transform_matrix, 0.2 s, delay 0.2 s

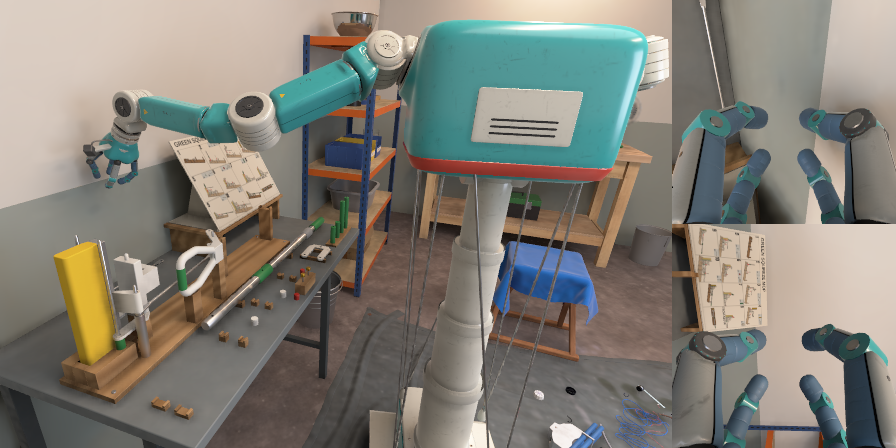R 307 126 470, 3 100 -3, 71 0 70, 42, tips 0 -28 123, 28 0 123, 0 28 123, -28 0 123. L -37 934 310, 14 53 -84, -56 74 38, 37, tips 0 25 123, 26 0 123, 0 -25 123, -25 0 123. Base. Camera -920 295 584, 93 7 -37, 9 -99 4
right matrix: -0.704 0.710 0.030 0.307 0.039 -0.003 0.999 0.126 0.709 0.705 -0.025 0.470; gripper: 0.042; thumb: 0.000 -0.028 0.123; index: 0.028 0.000 0.123; middle: 0.000 0.028 0.123; ring: -0.028 0.000 0.123
left matrix: -0.821 -0.555 0.135 -0.037 -0.414 0.740 0.530 0.934 -0.395 0.379 -0.837 0.310; gripper: 0.037; thumb: 0.000 0.025 0.123; index: 0.026 0.000 0.123; middle: 0.000 -0.025 0.123; ring: -0.025 0.000 0.123
base: 0.000 0.000 0.000

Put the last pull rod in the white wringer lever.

right matrix: -0.704 0.710 0.030 0.307 0.039 -0.003 0.999 0.125 0.709 0.705 -0.025 0.470; thumb: 0.000 -0.027 0.123; index: 0.027 0.000 0.123; middle: 0.000 0.027 0.123
left matrix: -0.821 -0.556 0.132 -0.033 -0.410 0.733 0.543 0.942 -0.398 0.391 -0.830 0.312; middle: 0.000 -0.024 0.123
